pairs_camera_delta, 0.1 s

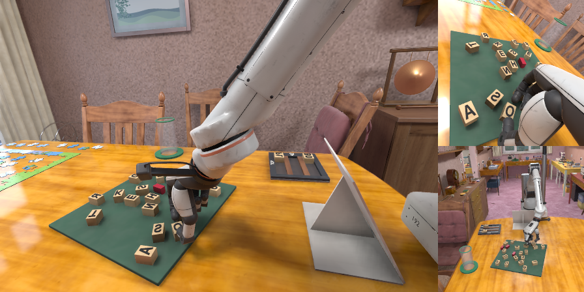R -94 193 499, -12 95 28, -40 -30 87, 21, tips 24 37 154, 24 97 157, 9 61 105, -14 57 94, -30 55 85. Base. Camera 376, -4 -94 -35

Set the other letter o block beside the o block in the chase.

position x=+0 y=+0 z=+0 grip=-7 thumb thumb_x=+1 thumb_y=+4 thumb_z=+0 index index_x=+1 index_y=-6 index_z=-1 middle middle_x=+0 middle_y=+0 middle_z=+0 ring ring_x=+0 ring_y=+0 ring_z=+0 little little_x=+0 little_y=+0 little_z=+0 | base forward=+0 left=+0 turn_left=+0.0
